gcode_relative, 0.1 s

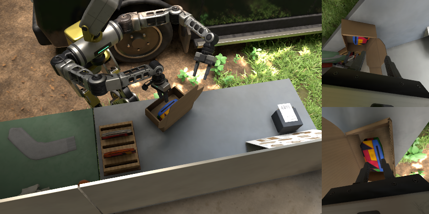R 513 70 903, 35 -2 -94, -94 4 -35, 34. L 576 284 969, 33 -71 -62, 94 17 30, 55. Base. Camera 993 -538 2146, -32 39 -87, 72 70 5

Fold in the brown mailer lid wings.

T1 G91 G1 X-1.9 Y-15.7 Z13.6 A0.3 B-0.4 C-0.4 S39.1
